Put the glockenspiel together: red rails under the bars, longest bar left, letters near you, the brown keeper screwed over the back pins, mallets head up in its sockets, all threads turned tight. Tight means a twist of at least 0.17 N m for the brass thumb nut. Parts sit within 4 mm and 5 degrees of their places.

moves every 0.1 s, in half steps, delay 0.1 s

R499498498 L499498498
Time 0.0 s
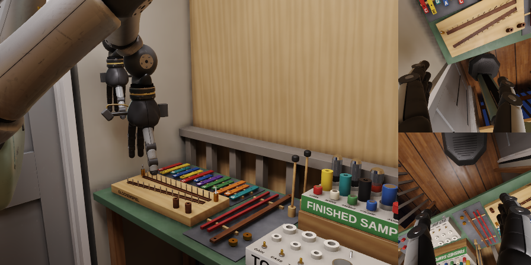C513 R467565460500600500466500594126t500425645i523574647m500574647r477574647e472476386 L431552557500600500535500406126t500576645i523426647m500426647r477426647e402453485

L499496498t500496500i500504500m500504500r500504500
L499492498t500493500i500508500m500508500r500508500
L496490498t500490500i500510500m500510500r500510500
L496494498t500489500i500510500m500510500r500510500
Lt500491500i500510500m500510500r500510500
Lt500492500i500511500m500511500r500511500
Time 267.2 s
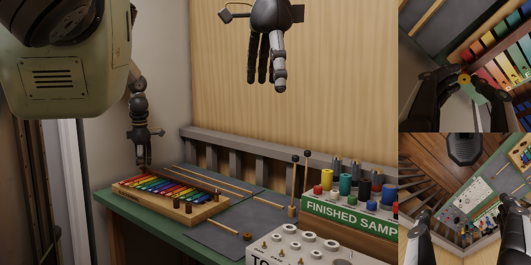C513 R533515420500600500497500600126t500425645i523574647m500574647r477574647e514426348 L440610591499600501502501400021t500519645i523484646m500481647r477486646e411474564

L499498498500524500500m500516495r500507497
L498498501500568500500t500481492i500504499r500503499
L498498501500598500500t500483493i500501500e523490509
L500498500502606499500t500485494i500500501r500500501
L500498500502610499500t500486494i500498501m500516495r500499501
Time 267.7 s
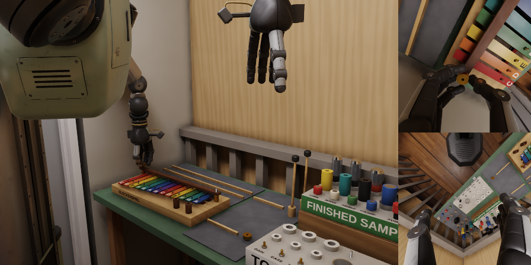C513 R533515420500600500497500600126t500425645i523574647m500574647r477574647e515426348 L440610591499600500461500408018t500515644i523493643m500479647r477495642e414472565

L502498499500608500500t500488495m500515495r500498501
L503498497500606500500t500489496i500498501m500513497r500498501
L502500496502608499500t500490496i500498501r500497501
L502500496502610499500t500491496i500498501m500514496
L502500493500610500500t500492497i500498501m500513496e519496504
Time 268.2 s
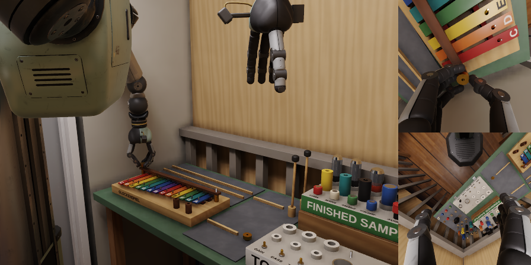C513 R533515420500600500497500600126t500425645i523574647m500574647r477574647e515426348 L439610592499600501400499495019t500516644i523491644m500479647r477492644e422468567

L501500492500608500500r500498501
L501500492500608500500i500498500m500512496
L499500490500608500500t500490496i500499500r500499500
L499500490500608500500
L498500488500606500500
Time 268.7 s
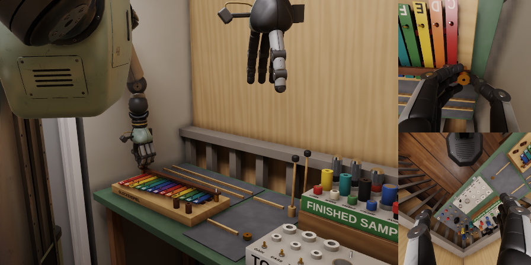C513 R533515420500600500497500600126t500425645i523574647m500574647r477574647e515426348 L440610593499600501436499577019t500518645i523489645m500481647r477490645e426467568

L498500488500608500500t500487495i500501500r500501500
L497502490500584500500t500485494
L495502488498540501500i500502500m500511497r500502500
L495500488
hold
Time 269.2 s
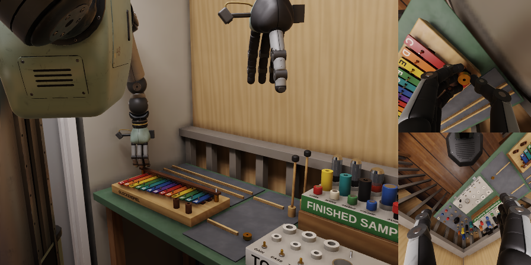C513 R533515420500600500497500600126t500425645i523574647m500574647r477574647e515426348 L440610593499600501508499600019t500518645i523490645m500482647r477491644e431466568

Lt500486495
Lt500493498m500505499
L495502488t500499500m500501500
L497502490t500501500i500499500m500499500r500499500
Li500498500r500498500
L498502491497476500500t500499499m500498500e493510501
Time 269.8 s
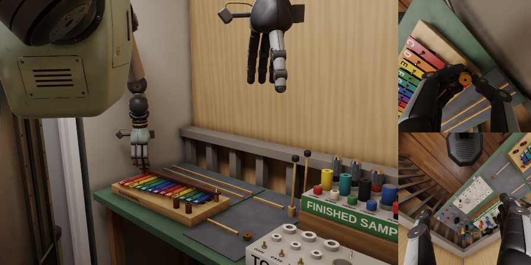C513 R533515420500600500497500600126t500425645i523574647m500574647r477574647e515426348 L440610592499600501509499600023t500522646i523490645m500481647r477492644e431466568

L499502493497432500500t500499499i500497500m500498500r500497500e486508499
L499500496498402501500t500502499i500494501m500495500r500494501
L496500495498394501500t500505499i500489501m500494500r500488501
L497498497500392500500r500488502
L499498498500392500500i500492501m500495500e479510497
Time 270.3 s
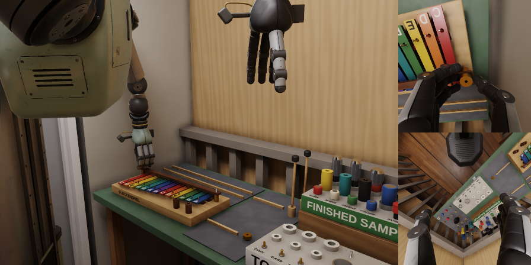C513 R533515420500600500497500600126t500425645i523574647m500574647r477574647e515426348 L440610591500600500432500573032t500526645i523481645m500476647r477481646e427467568

L497498500498394501500t500501500m500498500r500495501
L500498500498392501500t500499500m500501500
L499498498500392500500
L497498500500394500500
L499496498500394500500e478514495
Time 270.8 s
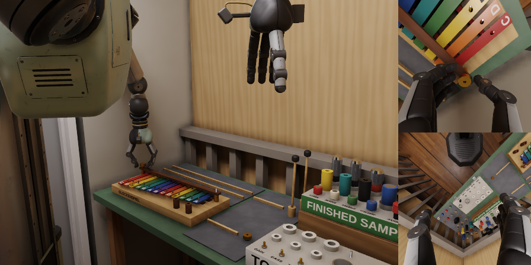C513 R533515420500600500497500600126t500425645i523574647m500574647r477574647e515426348 L440611591500600500400500491033t500526645i523477646m500475647r477477646e423469567

L499496498498392501500
L499496498500392500500
L498498501500392500500e476516494
L499498498500394500500
L499496498500394500500
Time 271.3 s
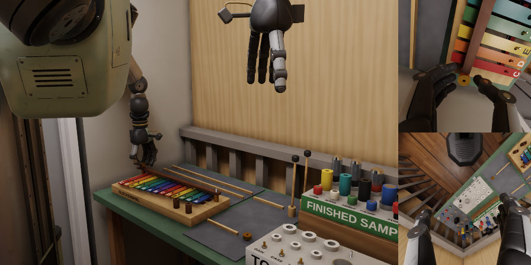C513 R533515420500600500497500600126t500425645i523574647m500574647r477574647e515426348 L440611591499600500464500407033t500526645i523477646m500476647r477477646e414472565

L499498498500416500500
L497498500500460500500
hold
hold
L500498497500500500500
hold
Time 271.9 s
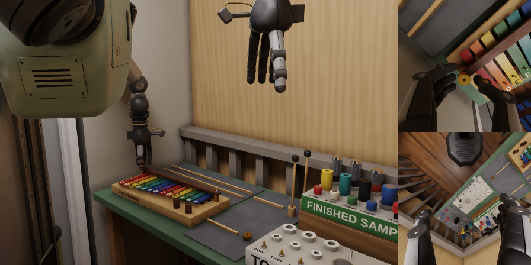C513 R533515420500600500497500600126t500425645i523574647m500574647r477574647e515426348 L440611591499600500502500400033t500526645i523477646m500476647r477477646e412474564

hold
Lt500497500i500503500m500504500r500503500
Lt500494500i500506500m500505500r500505500
Lt500490500i500509500m500505500
Lt500496500i500504500m500505500r500505500
Lt500496500i500504500m500502500r500505500
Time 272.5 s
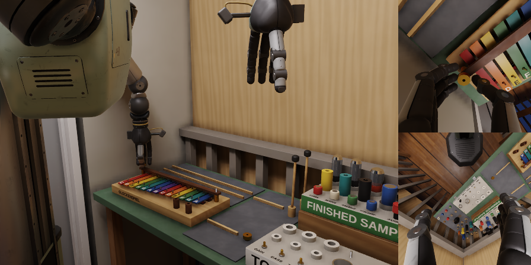C513 R533515420500600500497500600126t500425645i523574647m500574647r477574647e515426348 L440611591499600500502500400024t500521645i523481646m500480647r477480646e412474564

Lt500500501i500499500r500502500
Lt500492497i500503499m500505498r500503499
Lt500483493i500507497m500510496r500506497
Lt500478489i500511496m500513495r500509496
Lt500481491i500508497
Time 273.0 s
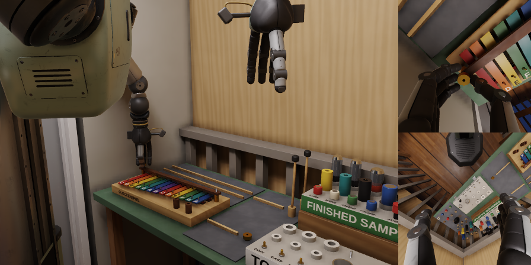C513 R533515420500600500497500600126t500425645i523574647m500574647r477574647e515426348 L440611591499600500502500400019t500517644i523486645m500481647r477486645e412474564

L498496501500524500500i500505499m500516495e500498500
L497496503502568499500t500484493r500502500
L498498501502598499500
L498498501500606500500t500485494m500516495r500500501
L501498502500606500500t500486494i500499500
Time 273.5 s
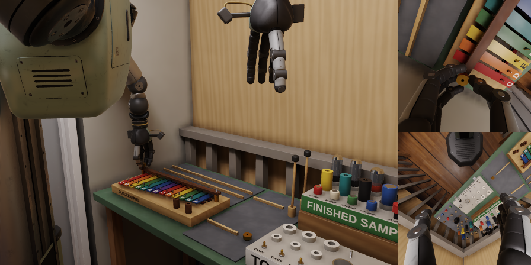C513 R533515420500600500497500600126t500425645i523574647m500574647r477574647e515426348 L440611591499600500460500409018t500515643i523494643m500479647r477493643e415472565

L503498500502606499500t500488495i500498501m500515496r500498501
L502498499500608497500t500489495m500514496
L503498497500610497500t500489496i500498501m500513496r500498501e521494506
L503500497502610499500t500490496
L505500496502610499500t500491496r500498500
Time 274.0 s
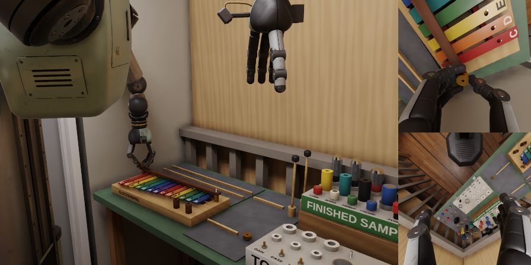C513 R533515420500600500497500600126t500425645i523574647m500574647r477574647e515426348 L439610592499600500400499495018t500515644i523493644m500480647r477491644e422468567

L505498493500608500500i500498500m500512496
L505500493500608500500i500498501m500511497
L504500492499608498500t500488496i500499500m500511497
L502500490499608498500t500485495i500501500m500511497r500501500e515498503
L502500490499610498500t500484493i500502499m500512496e513502502
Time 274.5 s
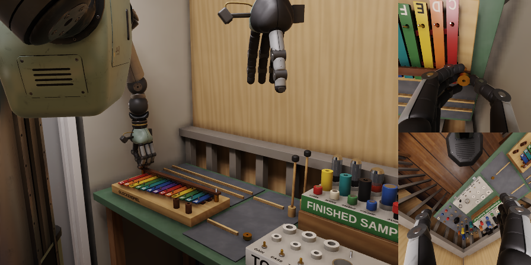C513 R533515420500600500497500600126t500425645i523574647m500574647r477574647e515426348 L440610592499600501435499576018t500517644i523491644m500481647r477490644e427467568

L502500490500610497500r500502500
L501500489499586498500t500485494i500501500m500511497r500501500
L501500489500542500500t500486494
L500500487m500510497r500499500
L500500487t500487495i500499500
